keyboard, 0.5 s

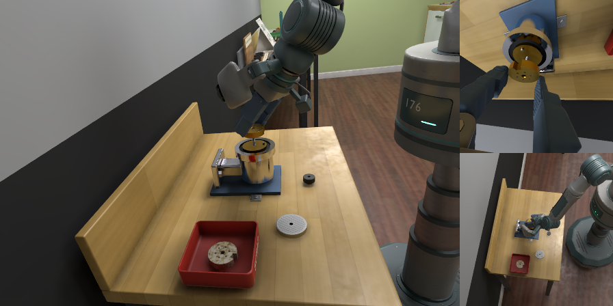R -4 237 585, -53 78 33, -63 -10 -77, 50. Base. Camera 389, -6 45 89, 99 14 0

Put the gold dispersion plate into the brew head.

> f15 x6
